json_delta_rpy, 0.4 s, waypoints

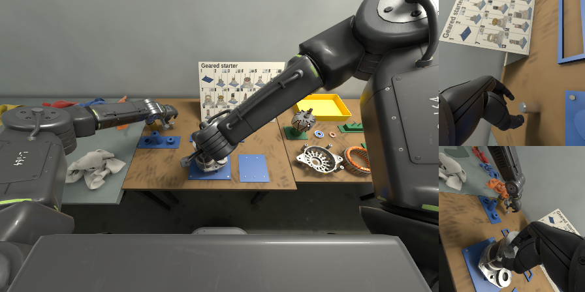R 385 60 206, 0 0 -100, 89 46 0, 12, tips 13 22 104, 13 55 105, 5 37 53, -9 35 48, -18 34 43. L 665 252 67, 23 29 -93, -79 62 0, 21, tips 13 -16 104, 13 -63 106, 5 -37 63, -8 -34 56, -18 -33 50. Base. Head 0 56. Camera 126 1 628, 56 0 -83, 0 -100 0

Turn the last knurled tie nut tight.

{"right": {"position": {"x": -0.8, "y": -0.1, "z": 0.4}, "rotation": {"roll": -0.2, "pitch": -0.2, "yaw": -44.6}, "grip": 0.00, "thumb": {"thumb_x": 1.4, "thumb_y": 14.2, "thumb_z": -4.0}, "index": {"index_x": 1.5, "index_y": -11.4, "index_z": -3.2}, "ring": {"ring_x": 0.2, "ring_y": 1.6, "ring_z": -0.5}, "little": {"little_x": 0.1, "little_y": 0.8, "little_z": -0.8}}, "left": {"position": {"x": -0.3, "y": 0.8, "z": -0.1}, "grip": 0.25, "thumb": {"thumb_x": -0.1, "thumb_y": 0.1, "thumb_z": -0.3}, "index": {"index_x": 0.0, "index_y": 0.2, "index_z": 0.0}, "middle": {"middle_x": 0.0, "middle_y": 0.0, "middle_z": 0.3}, "ring": {"ring_x": 0.0, "ring_y": 0.0, "ring_z": 0.1}, "little": {"little_x": 0.2, "little_y": 0.0, "little_z": 0.0}}, "base": {"forward": 0.1, "left": 0.1, "turn_left": 0.0}, "head": {"pan": 0.0, "tilt": -0.1}}
